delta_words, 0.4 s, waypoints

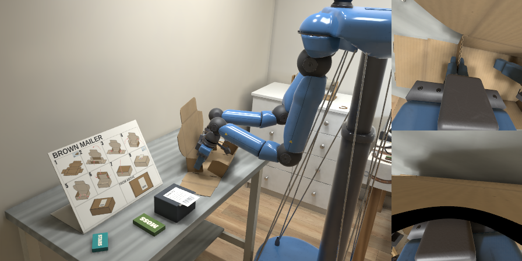R 55 772 1537, -28 91 -30, 10 34 93, 0. L 31 745 1413, -35 93 11, 30 0 95, 6. Base. Camera 1590, 1 38 93, 100 -3 0

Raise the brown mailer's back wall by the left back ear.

R right 15 up 39 away 17 tipaway 4 cw 4 open 36 L right 3 down 9 tipaway 0 close 6 B500500500
